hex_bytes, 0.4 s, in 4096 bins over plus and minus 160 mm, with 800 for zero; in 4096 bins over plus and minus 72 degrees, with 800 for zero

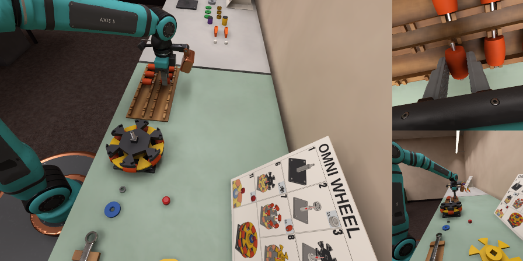R -101 536 666, 0 100 0, 8 0 100, 26. Camera 581, 4 80 60, 100 -5 0

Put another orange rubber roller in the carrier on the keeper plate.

8EE4686AA7FE800722FFF
